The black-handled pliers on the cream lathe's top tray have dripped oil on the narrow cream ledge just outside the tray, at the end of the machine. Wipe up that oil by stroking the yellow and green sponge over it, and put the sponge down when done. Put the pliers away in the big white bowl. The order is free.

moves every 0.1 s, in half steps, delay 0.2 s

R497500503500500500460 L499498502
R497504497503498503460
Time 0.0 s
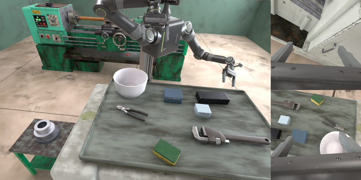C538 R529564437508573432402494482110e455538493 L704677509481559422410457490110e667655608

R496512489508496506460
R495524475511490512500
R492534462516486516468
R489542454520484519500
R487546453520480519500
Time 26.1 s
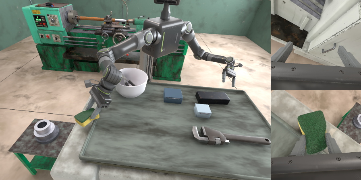C538 R454631371451583473441492581046e461597456 L704677509481559422410457490110e667655608

R546490504500478484500
R562492507500472487500
R575494507499470492500
R578502513499470502500
R573512516497474513500
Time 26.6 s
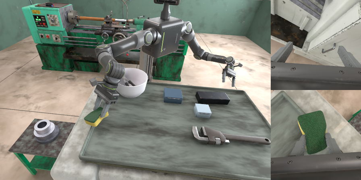C538 R468629371467587464425499566046e459593458 L704677509481559422410457490110e667655608

R553526515496482515500
R531536513495490512500
R514538511498494509500
R504530508
R499516504
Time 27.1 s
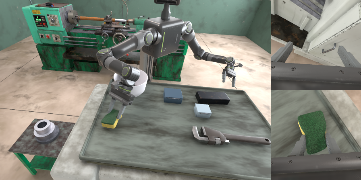C538 R481637374464583457416491553046e460602458 L704677509481559422410457490110e667655608

hold
hold
hold
R500500503500500500540
R499500504500500500540
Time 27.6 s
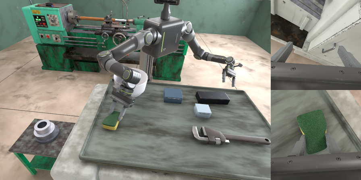C538 R481639374464582456416491553046e460604458 L704677509481559422410457490110e667655608

R499500504500500500540
R497500503501502498540
R497498503500502497527
R499496504498500499500
R499492504
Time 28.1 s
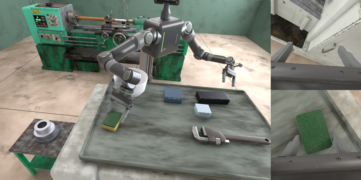C538 R481639374464583457416491554086e460604458 L704677509481559422410457490110e667655608

R499478504
R500460503
R503442503502498494500
R502434504506498489500
R502434504507498482500
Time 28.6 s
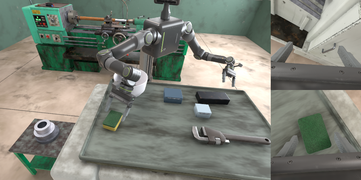C538 R481632374466583457416493553088e460598458 L704677509481559422410457490110e667655608

R506440505509496476500
R506444505509498476500
R504450508508500481500
R501456511505502488500
R500462510503504497500
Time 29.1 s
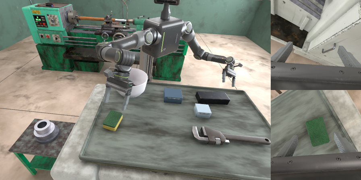C538 R482616374483592464414504552088e460587457 L704677509481559422410457490110e667655608

R498478509
R499492507
hold
hold
hold
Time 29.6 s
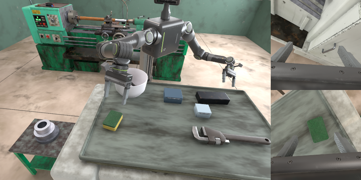C538 R482611374484592465415505553088e461586456 L704677509481559422410457490110e667655608

hold
hold
hold
hold
hold
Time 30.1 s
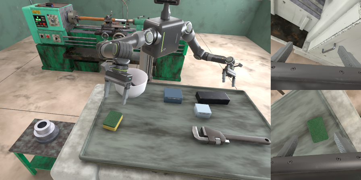C538 R482611375484592465415505553088e461586456 L704677509481559422410457490110e667655608

hold
hold
hold
hold
hold
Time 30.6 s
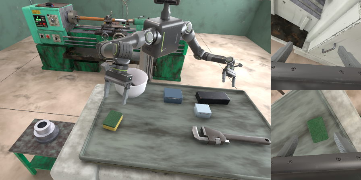C538 R482611374484592465415505553088e461586456 L704677509481559422410457490110e667655608

hold
hold
hold
hold
hold
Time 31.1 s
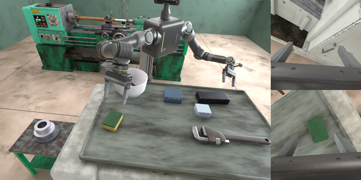C538 R482611374484592465415505553088e461586456 L704677509481559422410457490110e667655608

hold
hold
hold
hold
hold
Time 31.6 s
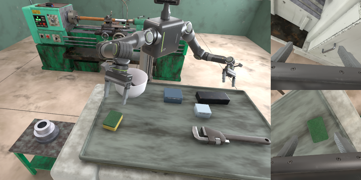C538 R482611374484592465415505553088e461586456 L704677509481559422410457490110e667655608

hold
hold
hold
hold
hold
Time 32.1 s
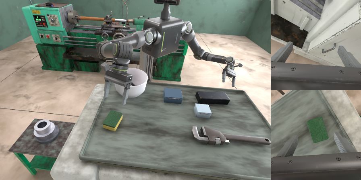C538 R482611374484592465415505553088e461586456 L704677509481559422410457490110e667655608

hold
hold
hold
hold
hold
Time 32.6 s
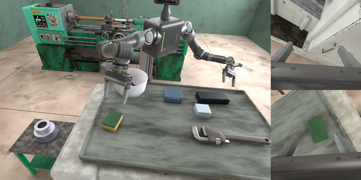C538 R482611374484592465415505553088e461586456 L704677509481559422410457490110e667655608

done
